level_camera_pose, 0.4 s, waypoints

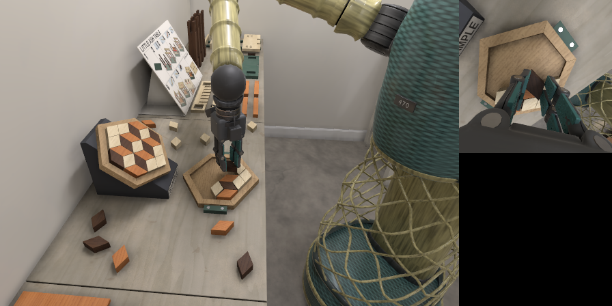R -2 522 695, 0 100 0, 91 0 42, 30. Base. Camera 584, 0 58 81, 100 0 0
R500630424500600500591500542030 B500500500

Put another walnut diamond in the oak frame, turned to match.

R500634423500600500591500542021
